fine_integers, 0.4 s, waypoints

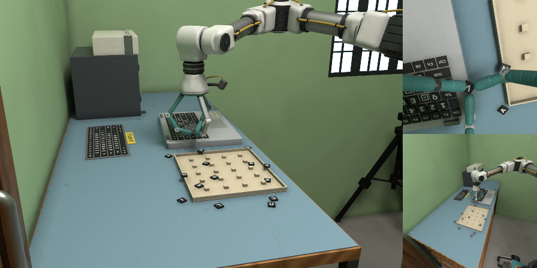R 604 -323 22, 0 1 -100, 67 74 1, 13, tips 0 -12 166, 12 6 167, -12 6 167. Base. Camera 796 733 415, -19 -93 -33, -98 20 0
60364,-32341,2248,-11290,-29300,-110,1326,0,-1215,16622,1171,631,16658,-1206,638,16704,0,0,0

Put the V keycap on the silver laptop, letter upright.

58122,-43735,1913,-1487,-31339,-79,4,0,-1007,16526,822,467,16440,-891,359,16571,6,45,0
